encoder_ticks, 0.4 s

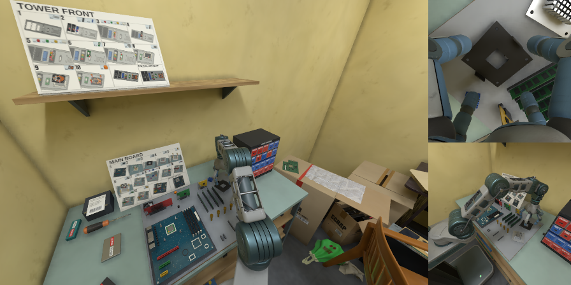R joints 49 -32 46 64 11 76 -131, 603 -287 80, -13 -1 -99, -23 97 2, 100, tips 0 -60 157, 59 0 157, 0 59 157, -59 0 157. Torso joints 591. Base. Camera 19 118 740, 76 -44 -48, -50 -87 0
2607,1683,2576,2781,2174,2910,556,100,0,-60,157,59,0,157,0,59,157,-59,0,157,591,0,0,2048

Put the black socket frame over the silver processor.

2611,1678,2582,2794,2165,2888,567,100,0,-60,157,59,0,157,0,60,157,-60,0,157,591,0,0,2048
